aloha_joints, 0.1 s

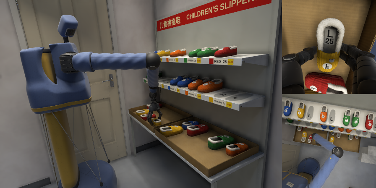R joints 88 22 -124 96 -56 -5 -27, 719 -91 39, 0 0 -100, -99 -16 0, 64, tips 0 -45 177, 15 40 179, -15 43 179. Torso joints 671. Base. Camera 171 -1548 729, 27 93 -26, 95 -31 -9
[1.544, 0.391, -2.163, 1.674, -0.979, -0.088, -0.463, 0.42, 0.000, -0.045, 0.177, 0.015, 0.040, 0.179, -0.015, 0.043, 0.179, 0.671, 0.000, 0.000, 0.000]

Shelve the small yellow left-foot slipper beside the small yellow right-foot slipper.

[1.544, 0.391, -2.163, 1.673, -0.979, -0.088, -0.464, 0.31, 0.000, -0.027, 0.173, 0.015, 0.030, 0.176, -0.015, 0.031, 0.176, 0.671, 0.000, 0.000, 0.000]
